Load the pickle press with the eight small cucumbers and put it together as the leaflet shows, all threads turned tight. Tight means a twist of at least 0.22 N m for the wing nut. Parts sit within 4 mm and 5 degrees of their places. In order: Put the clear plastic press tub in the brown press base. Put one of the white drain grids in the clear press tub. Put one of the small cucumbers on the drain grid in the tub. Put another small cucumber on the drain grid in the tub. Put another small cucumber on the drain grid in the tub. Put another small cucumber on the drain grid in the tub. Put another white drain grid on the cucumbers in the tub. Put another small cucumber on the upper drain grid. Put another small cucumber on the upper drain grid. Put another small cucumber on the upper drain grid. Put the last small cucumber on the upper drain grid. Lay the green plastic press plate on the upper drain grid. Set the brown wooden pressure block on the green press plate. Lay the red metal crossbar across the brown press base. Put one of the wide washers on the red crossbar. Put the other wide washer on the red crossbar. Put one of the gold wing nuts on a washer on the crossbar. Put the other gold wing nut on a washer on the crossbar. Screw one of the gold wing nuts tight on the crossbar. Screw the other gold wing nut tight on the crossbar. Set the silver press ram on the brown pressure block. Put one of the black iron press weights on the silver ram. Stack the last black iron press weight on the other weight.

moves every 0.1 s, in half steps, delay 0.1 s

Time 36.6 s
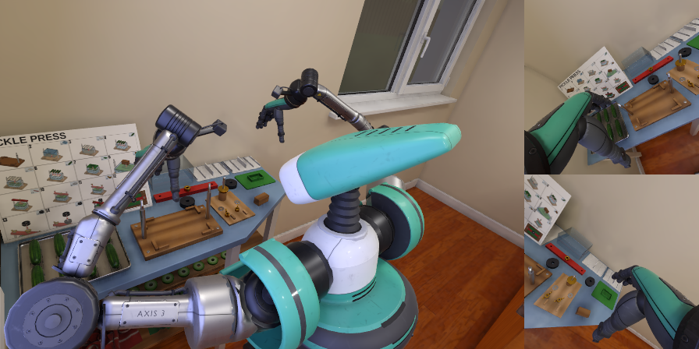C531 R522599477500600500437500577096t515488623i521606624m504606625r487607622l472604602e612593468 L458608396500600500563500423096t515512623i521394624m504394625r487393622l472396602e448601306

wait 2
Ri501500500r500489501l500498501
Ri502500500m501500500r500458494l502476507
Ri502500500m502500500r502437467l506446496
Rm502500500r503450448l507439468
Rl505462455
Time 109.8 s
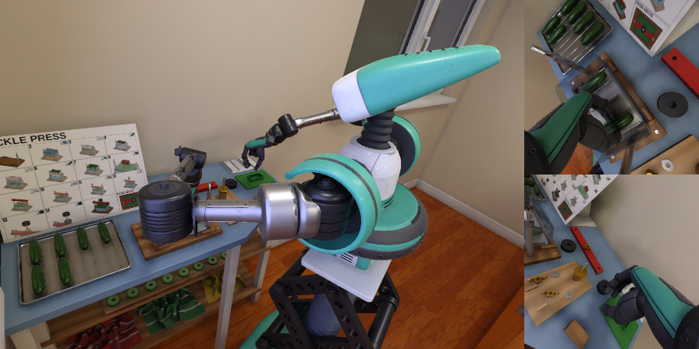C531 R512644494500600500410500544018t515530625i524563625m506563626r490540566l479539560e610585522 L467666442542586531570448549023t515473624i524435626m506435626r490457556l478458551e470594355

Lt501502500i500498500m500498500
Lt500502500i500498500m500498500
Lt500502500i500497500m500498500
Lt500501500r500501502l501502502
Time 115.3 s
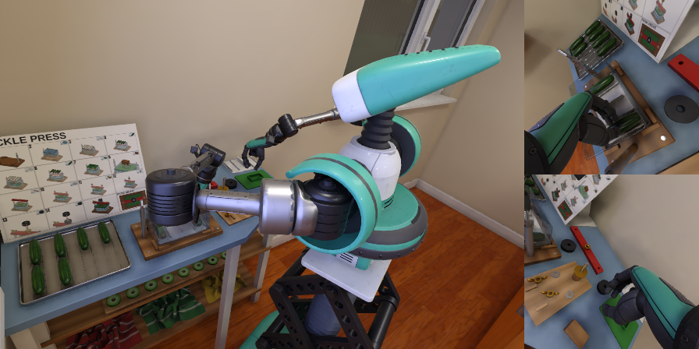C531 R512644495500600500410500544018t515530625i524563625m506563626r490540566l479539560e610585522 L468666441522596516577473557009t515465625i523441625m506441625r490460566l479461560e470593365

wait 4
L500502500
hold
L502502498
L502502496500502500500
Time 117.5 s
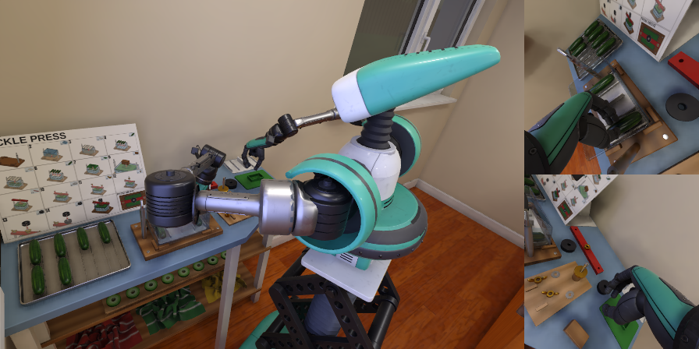C531 R512644495500600500410500544018t515530625i524563625m506563626r490540566l479539560e610585522 L469666440522596516579473556009t515466624i523441625m507441625r490460566l479460559e470593364

Lm500500501
hold
Ll500501500
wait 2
L500478500
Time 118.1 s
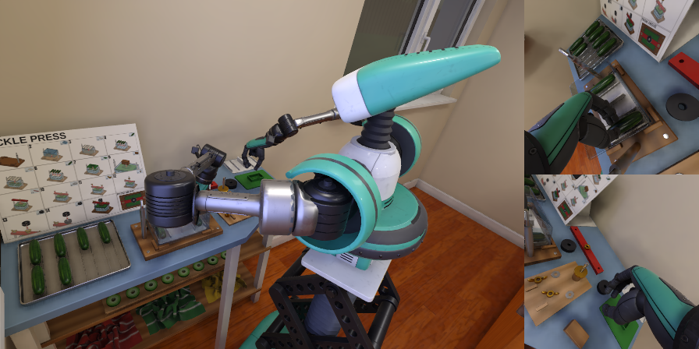C531 R512644494500600500410500544018t515530625i524563625m506563626r490540566l479539560e610585522 L469665440522596516578473556009t515466624i523441625m507441626r490460566l479461560e470593364

L500454500
L500426500
L500408500
L498396500e500456494
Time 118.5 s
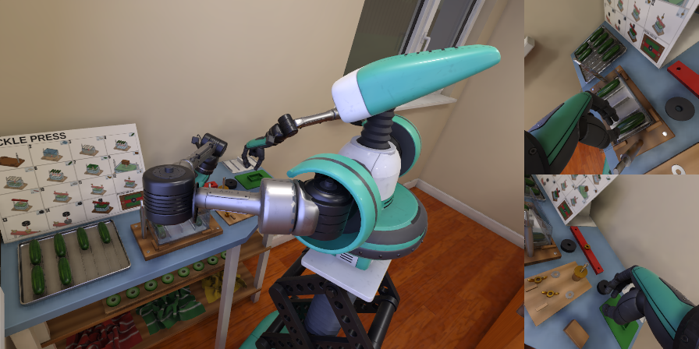C531 R512644494500600500410500544018t515530625i524563625m506563626r490540566l479539560e610585522 L469654440522596516578473556009t515466624i523441625m507441626r490460566l479461560e470590363

L494396496500500498500e500456492
L479400489e501448486
L463412480t500503500i500496500m500496499e505444476
L440432471500500506500t500509500i500491500m500491499e506458468
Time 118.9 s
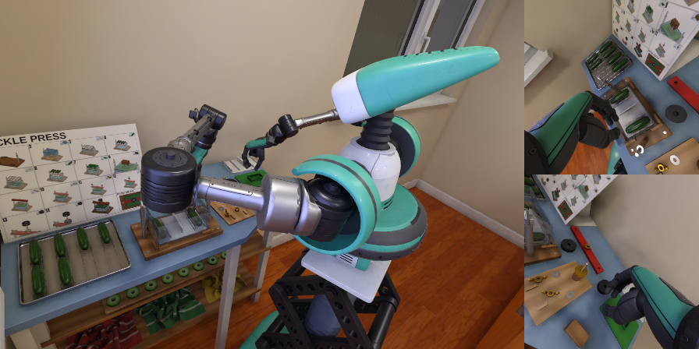C531 R512644494500600500410500544018t515530625i524563625m506563626r490540566l479539560e610585523 L466632438523596516578472556009t515466624i523441625m507441626r490460566l479461560e469580360

L424460460501498512500t500513500i500486500m500486500
L415496455501498512500t500511500
L409514455501498512500
L409526455501498512500
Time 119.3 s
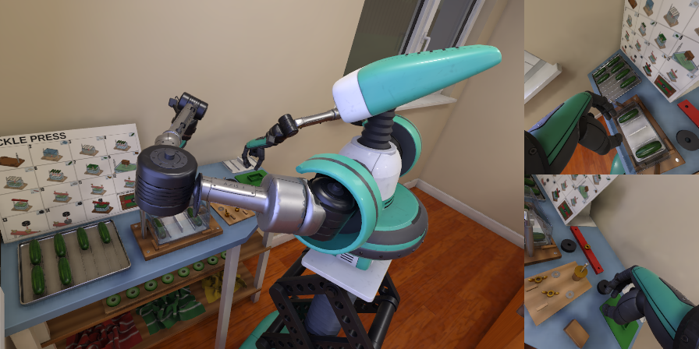C531 R512644494500600500410500544018t515530625i524563625m506563626r490540566l479539560e610585522 L449626430516597517580477556036t515478624i523428625m507428625r490460566l479461560e471575352

L413530455501498512500
L415532455501498510500e504512470
L413534455501496510500e505508476
L411534457503496512500e503512482
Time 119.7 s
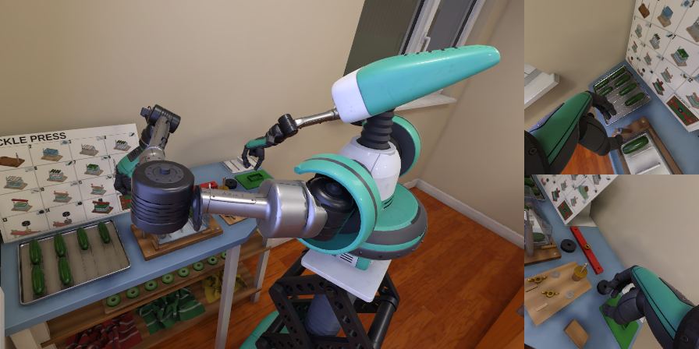C531 R512644494500600500410500544018t515530625i524563625m506563626r490540566l479539560e610585522 L429632421508598518580483557038t515480624i523427625m507427625r490460566l479461560e471578345

L413534457503498512500e503512484
L413534455501498512500
L413534457501498512500
L413534457501498512500
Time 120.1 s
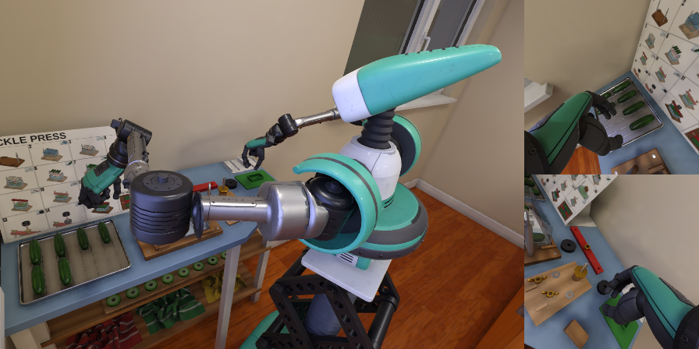C531 R512644494500600500410500544018t515530625i524563625m506563626r490540566l479539560e610585522 L410639411500598518580489559038t515480624i523427625m507427625r490460566l479461560e472581342

L413534457501498512500
L413534457501498512500
L414534459503498512500
L416540459503496512500e493516526
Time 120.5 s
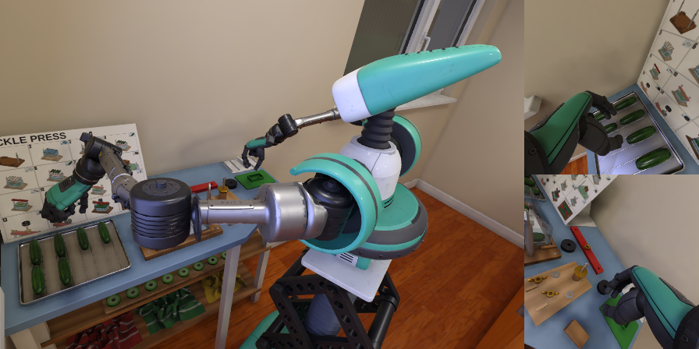C531 R512644494500600500410500544018t515530625i524563625m506563626r490540566l479539560e610585522 L391647402493598519580494559038t515480624i523427625m507427625r490460566l479461560e471585343

L422548462501496512500
L438560471501498510500
L459570480
L477564491
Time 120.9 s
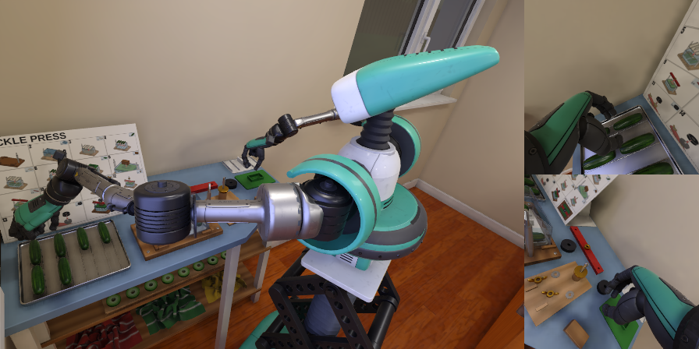C531 R512644495500600500410500544018t515530625i524563625m506563626r490540566l479539560e610585523 L375658394487597519579499561038t515480624i523427625m507427625r490460566l479461560e470590350

L492550500
L500528502
L502510502
hold
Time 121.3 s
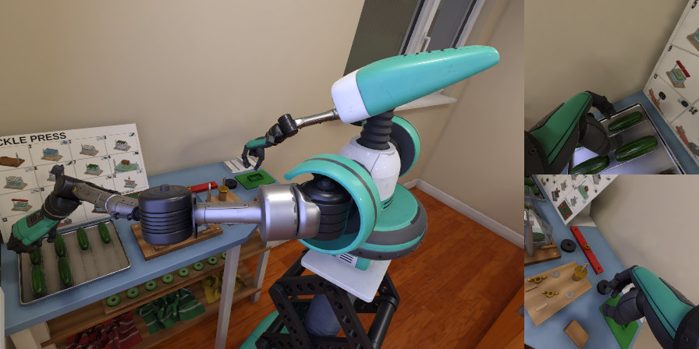C531 R512644495500600500410500544018t515530625i524563625m506563626r490540566l479539560e610585523 L373667393486597520579499561038t515480624i523427625m507427625r490460566l479461560e470596355

hold
hold
L494510494500502500500
L487522491500504500500
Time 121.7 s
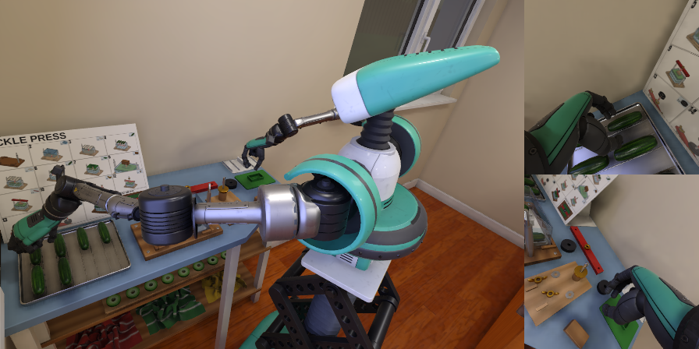C531 R512644494500600500410500544018t515530625i524563625m506563626r490540566l479539560e610585523 L373667394486597520579499561038t515480624i523427625m507427625r490460566l479461560e470596355

L487532491500504500500
L489534491498504502500
L494530494
L498524498
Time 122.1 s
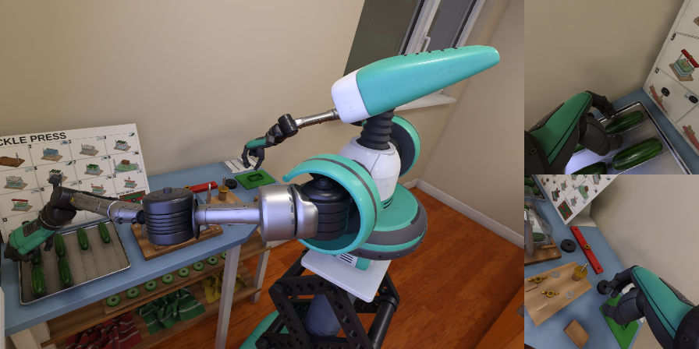C531 R512644494500600500410500544018t515530625i524563625m506563626r490540566l479539560e610585523 L371674391486597519581500558038t515480624i523427625m507427625r490460566l479461560e471600359

L500514500
L500504500500500500500
L500500500
Lt500497500i500502500m499503500
Lt500495500i500504500m499505500
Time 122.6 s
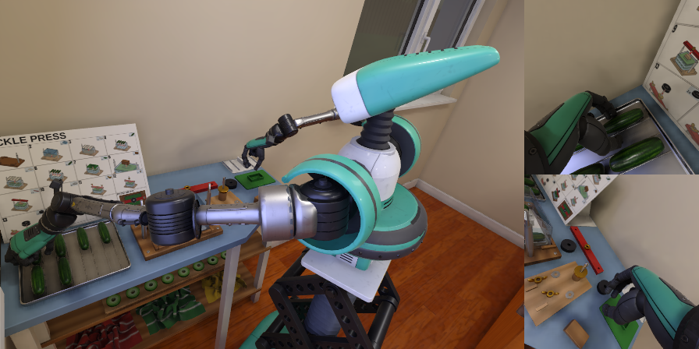C531 R512644494500600500410500544018t515530625i524563625m506563626r490540566l479539560e610585523 L371677391486597520581500558038t515480624i523427625m507427625r490460566l479461560e471603361

Lm500505500
Lt500496500i500504500m500505500
Lt500497500i500503500m500505500
Lt500497500i500504500m500505500
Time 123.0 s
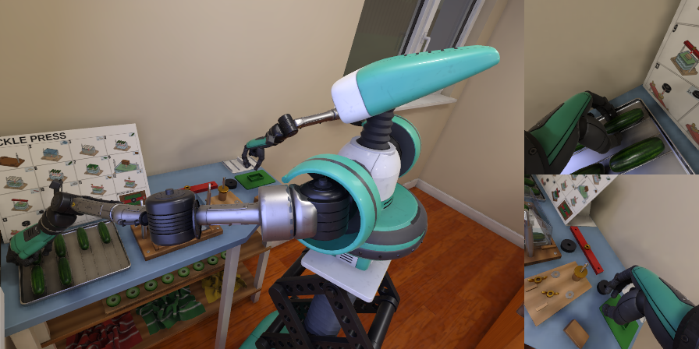C531 R512644494500600500410500544018t515530625i524563625m506563626r490540566l479539560e610585523 L371677391486597520581500558028t515475624i523431625m506432625r490460566l479461560e471603361

Lt500499500
Lt500501500i500504500m500500499
Li500504500
Lt500495499i500499500m500503499
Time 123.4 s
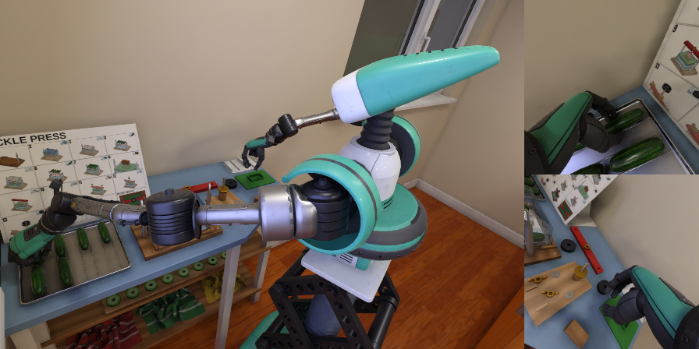C531 R512644494500600500410500544018t515530625i524563625m506563626r490540566l479539560e610585523 L370677391486597519581500558025t515475624i524434625m506435626r490460566l479461560e471603361

Lt501490498i500501499m500506499r500500497l500499498
Lt501488498i499502499l501500497
Lt501490498i499504499m500506498r500500497l501500497
Lm500507497r500500497l501499497
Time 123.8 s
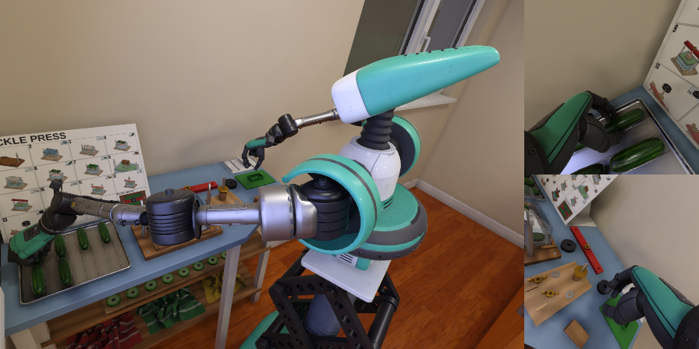C531 R512644494500600500410500544018t515530625i524563625m506563626r490540566l479539560e610585523 L370677391486597519581500558023t515472624i524434625m506435626r490460564l479461558e471603361

Lt500492498i500505499r500500497l501500497
Lr500500497l500500498
Li500504499r500500497l500500498
L500496502
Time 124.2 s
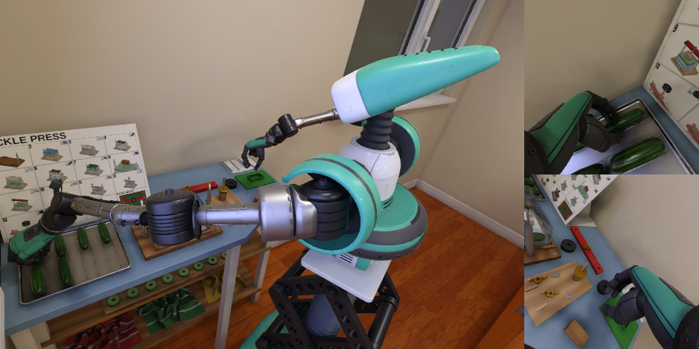C531 R512644494500600500410500544018t515530625i524563625m506563626r490540566l479539560e610585523 L370677391486597519581500558022t515472624i524435625m507436625r490460560l479461554e471603361

L500478502r500499498l500499498
L502454502
L506432500e494454460
L512418503m499506498r500499499l500499499
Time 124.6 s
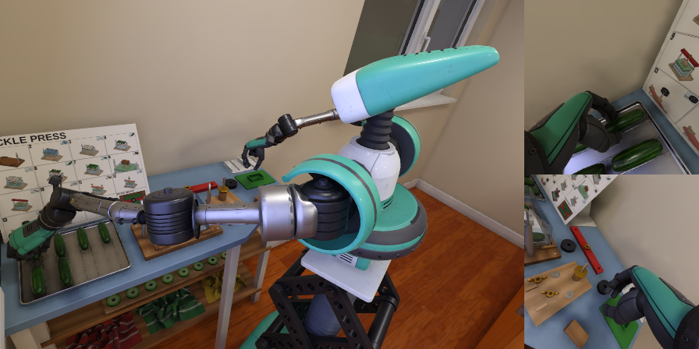C531 R512644495500600500410500544018t515530625i524563625m506563626r490540566l479539560e610585523 L370672392486597519581500558022t515473624i524435625m507436625r490460558l479460552e471600359

L523414509
L535418514
L549424521498500496500r499499499l500499499
L564430529496502494500
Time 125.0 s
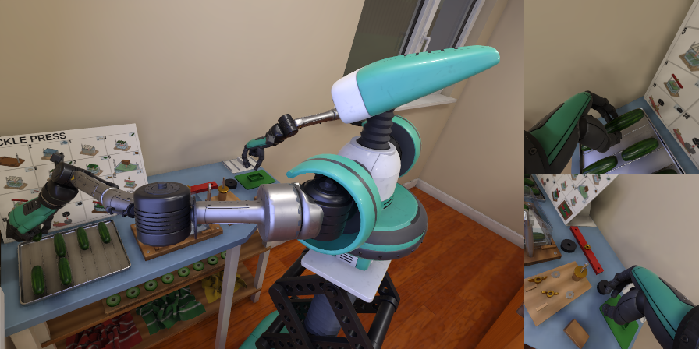C531 R512644494500600500410500544018t515530625i524563625m506563626r490540566l479539560e610585523 L375655393486597519581501558022t515473624i524435625m506436625r491459557l478459551e470590348

L576442536496502494500
L586452539494500494500e507470478
L592462541494500494500
L592468541494502494500
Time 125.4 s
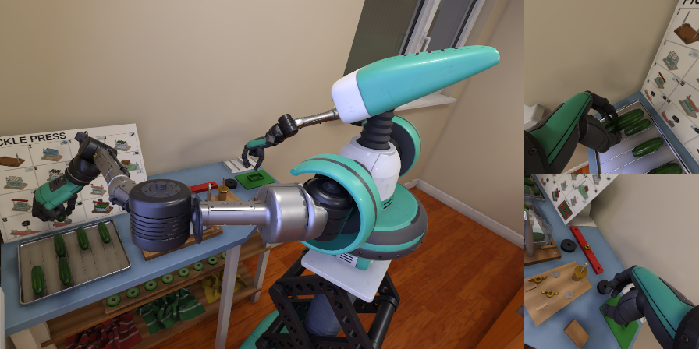C531 R512644494500600500410500544018t515530625i524563625m506563626r490540566l479539560e610585523 L391642400489598516582500558022t515473624i524435625m506436625r490458556l478458551e472583341

L594474541494502492500
L595472543494502492500
L595472545494500494500e499482510
L595472545494500494500
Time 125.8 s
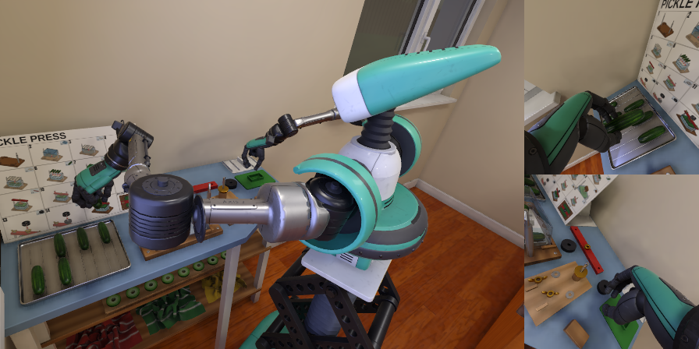C531 R512644494500600500410500544018t515530625i524563625m506563626r490540566l479539560e610585522 L414635409492599511582500557022t515473624i524435625m506436625r490458556l478458551e472579340

L595472543494502494500
L595472543494502492500
L597474545494500492500
L597478545494500492500e494478542
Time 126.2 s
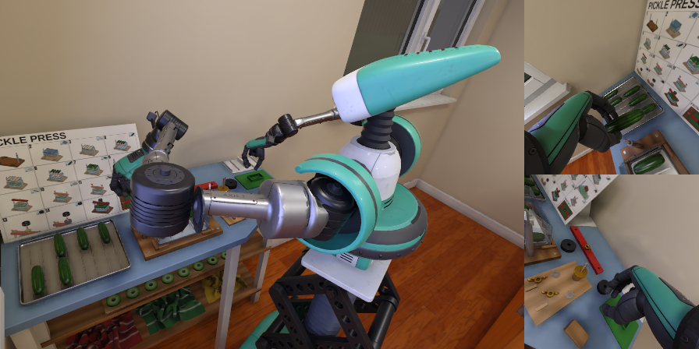C531 R512644494500600500410500544018t515530625i524563625m506563626r490540566l479539560e610585522 L434629418496600507582500557022t515473624i524435625m506436625r490458556l478458551e471577346

Re500500500 L595492547494502492500e497464554
Re500502500 L593508549492502492500e502454564
L581534544e504462564
L560554537e503482556
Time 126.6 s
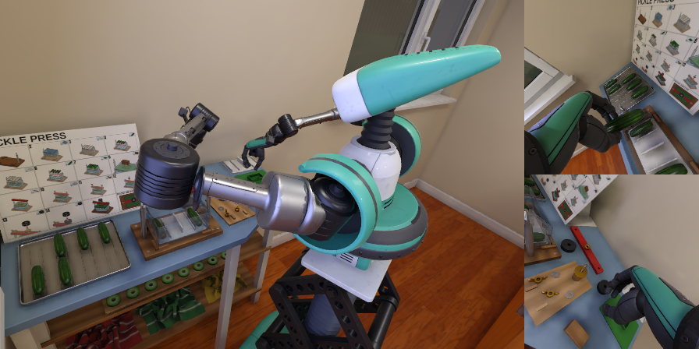C531 R512644494500600500410500544018t515530625i524563625m506563626r490540566l479539560e610585522 L452628426499600502583500556022t515473624i524435625m506436625r490458556l478458551e471571355

L539572526
L525580519500500498500
L513584515
L507584512
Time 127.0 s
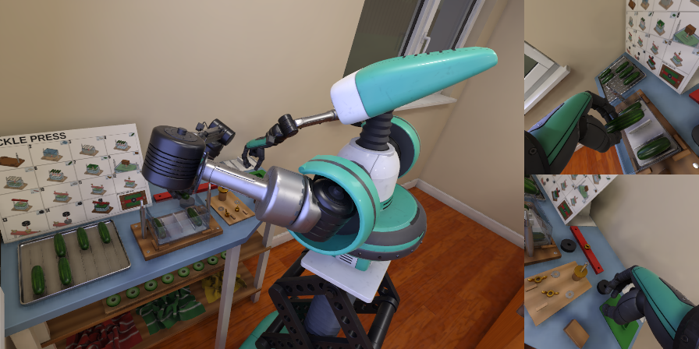C531 R512644495500600500410500544018t515530625i524563625m506563626r490540566l479539560e610586523 L462642432500600500583500556022t515473624i524435625m506436625r490458556l478458551e471572365

L504568508500500500500
L502550506e501518518
L502526504
hold
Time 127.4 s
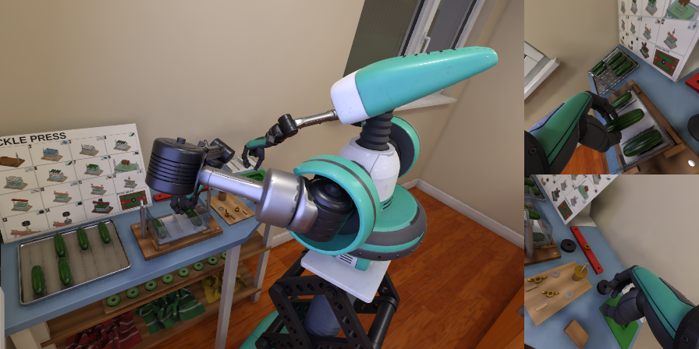C531 R512644495500600500410500544018t515530625i524563625m506563626r490540566l479539560e610585522 L463658434501600500583499556022t515473624i524435625m506436625r490458556l478458551e471579371

hold
L498498500
hold
hold
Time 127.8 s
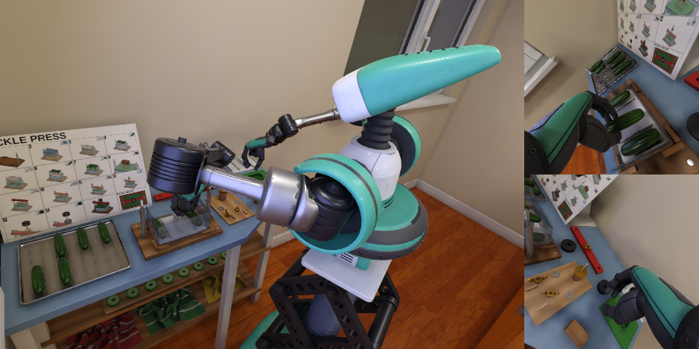C531 R512644494500600500410500544018t515530625i524563625m506563626r490540566l479539560e610585522 L463659434501600500583499556022t515473624i524435625m506436625r490458556l478458551e470579371

hold
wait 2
L500510498
L500520496502498502500
L502524498
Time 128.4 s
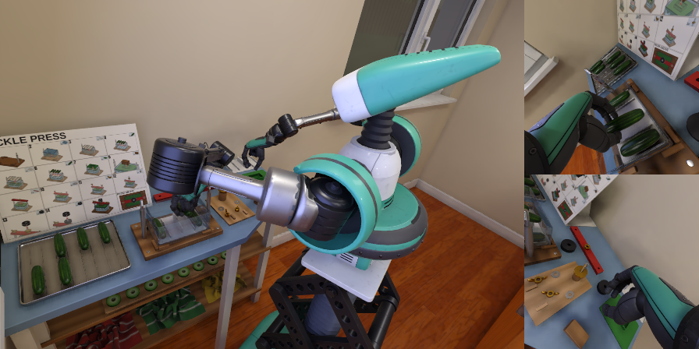C531 R512644495500600500410500544018t515530625i524563625m506563626r490540566l479539560e610585522 L463660434500600501583499557022t515473624i524435625m506436625r490458556l478458551e470580371

L502520500
L500512500
Lt500493498i499503499m500505498r500499500
Lt500498500i500501500m500502500
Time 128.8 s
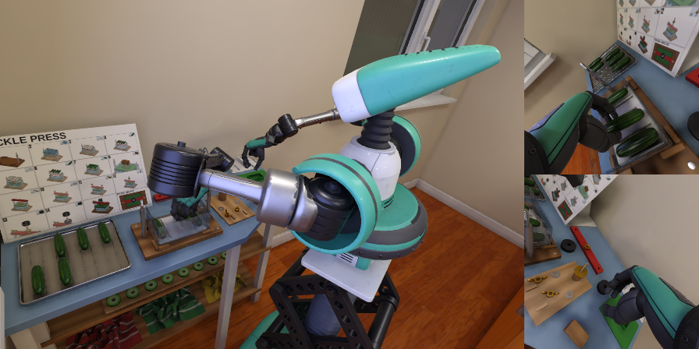C531 R512644495500600500410500544018t515530625i524563625m506563626r490540566l479539560e610585522 L463664434500600501582499557022t515473624i524435625m506436625r490458556l478458551e470581371

Lt500501500i500499500m500499500r500501500
Lt500501500i500498500m500498500r500501500
Lt500501500i500498500m500498500
Lt500502500i500498500m500498500
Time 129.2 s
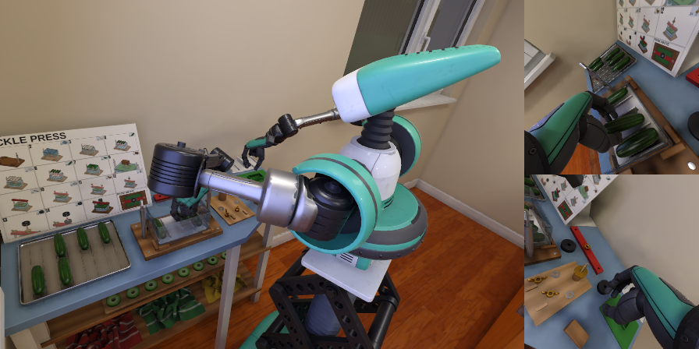C531 R512644494500600500410500544018t515530625i524563625m506563626r490540566l479539560e610585522 L463664434500600501582499557025t515475624i524434625m506434625r490458556l478458551e470582371

hold
Lt500501500i500499500m500497500r500500503l500502504
Li500499500r500501504l500501503
Lr500501507l501502506
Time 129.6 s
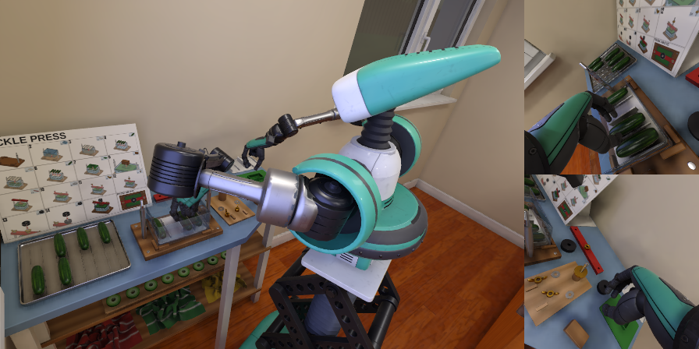C531 R512644494500600500410500544018t515530625i524563625m506563626r490540566l479539560e610585522 L463664434500600501582499557029t515476624i524432625m506432625r490459557l478459551e470581371

Li500499500l500500503
Lr500500504l500500503
Lr500500502l500500502
L500496500r500500502
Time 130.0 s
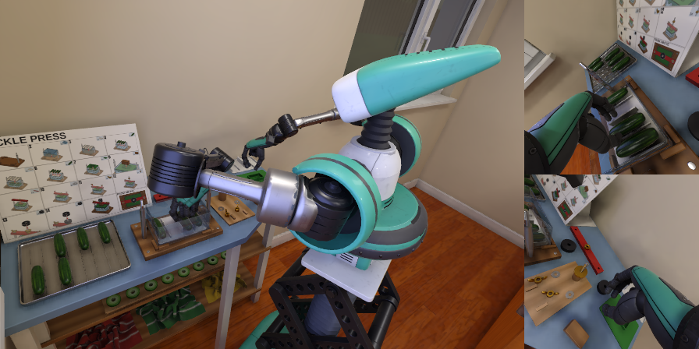C531 R512644494500600500410500544018t515530625i524563625m506563626r490540566l479539560e610585522 L463664434500600501582499557030t515476624i524431625m506431625r490460564l478460557e470581371

L500478500
L500454498l501500501
L498426492
L491416478t500503500i500497500m500497500e502456462
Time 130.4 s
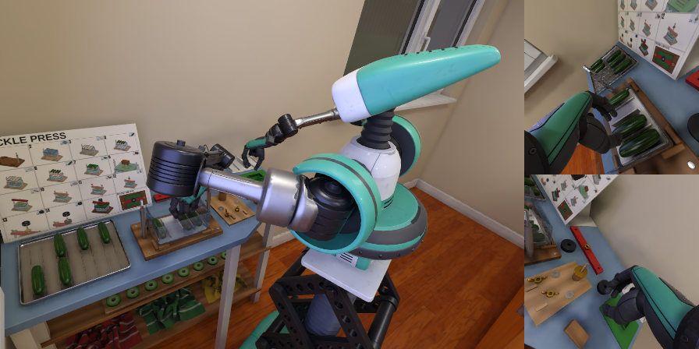C531 R512644495500600500410500544018t515530625i524563625m506563626r490540566l479539560e610585522 L463659434500600501582499557030t515476624i524431625m506431625r490460566l478460558e470580370

L477442449t500504500i500496500m500496500l500501501
L464478420500498500500
L453504404
L447508405500498500500
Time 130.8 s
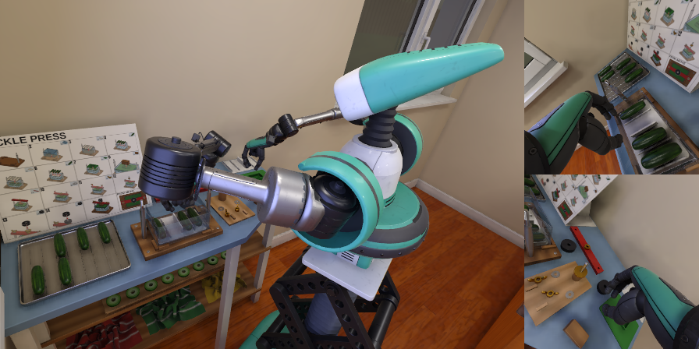C531 R512644495500600500410500544018t515530625i524563625m506563626r490540566l479539560e610584522 L458647424500600502582499557037t515479624i524428625m506427626r490460566l479461560e470574357

L441510409498498500500e515506413
L435510417498498500500e520506425
L426508426498498500500e519512437
L416506435e517510451
